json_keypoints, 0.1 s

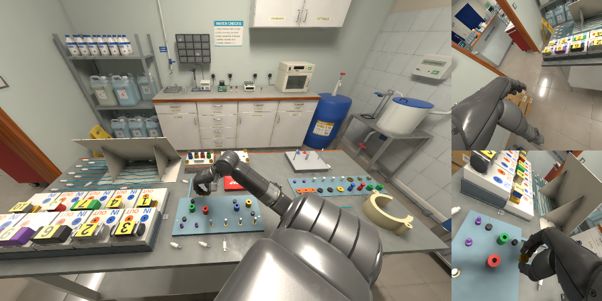R 398 -311 83, 0 0 -100, 91 41 0, 15, tips 15 31 124, 24 62 125, 6 61 125, -9 40 59, -21 40 53. L 259 523 486, 0 0 -100, -100 0 0, 96, tips 15 12 123, 21 -106 124, 4 -106 125, -13 -107 122, -28 -104 102. Base. Head -48 38. Camera 47 -63 640, 53 -59 -61, -75 -67 0
{"right": {"points": [398.3, -311.0, 202.7, 382.2, -318.5, 82.8, 414.2, -303.9, 82.7], "thumb": [15.3, 31.4, 123.8], "index": [23.6, 61.7, 125.4], "middle": [5.9, 61.2, 125.0], "ring": [-9.4, 40.4, 58.9], "little": [-21.0, 39.7, 53.5]}, "left": {"points": [259.6, 523.7, 605.7, 201.2, 523.4, 485.9, 317.2, 523.5, 485.5], "thumb": [15.1, 12.0, 123.1], "index": [21.1, -105.7, 124.2], "middle": [4.0, -106.2, 125.3], "ring": [-12.5, -106.9, 121.5], "little": [-28.1, -104.4, 102.2]}, "base": [0.0, 0.0, 0.000], "head": [-0.841, 0.655]}

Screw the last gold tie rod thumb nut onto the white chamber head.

{"right": {"points": [415.9, -344.3, 233.8, 406.4, -348.0, 113.8, 425.5, -341.3, 113.8], "thumb": [15.9, 37.3, 122.6], "index": [23.1, 58.2, 124.2], "middle": [5.9, 58.0, 123.8], "ring": [-9.5, 41.2, 56.9], "little": [-20.8, 40.4, 52.4]}, "left": {"points": [259.9, 523.5, 605.6, 201.4, 523.3, 485.8, 317.4, 523.4, 485.4]}, "base": [-0.1, 0.0, 0.000]}
